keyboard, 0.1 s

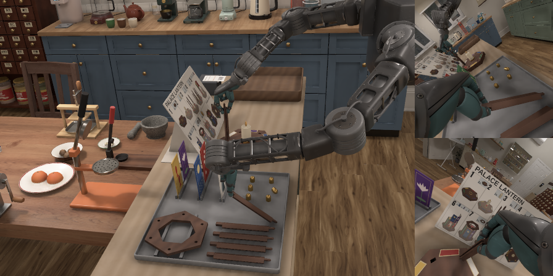R 11 815 1711, 0 100 1, -96 0 28, 5, tips 15 35 124, 24 54 126, 6 55 125, -10 43 56. L 13 868 1220, -2 100 0, -21 0 -98, 1, tips 15 -35 125, 16 -57 126, 7 -43 68, -10 -41 60. Base. Camera 988, -4 48 88, 100 7 0

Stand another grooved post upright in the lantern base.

R> z7 thumb 0 -3 0 index 0 2 0 middle 0 2 0 L> d15 r15 s3 l3 x1 ring 0 0 -1
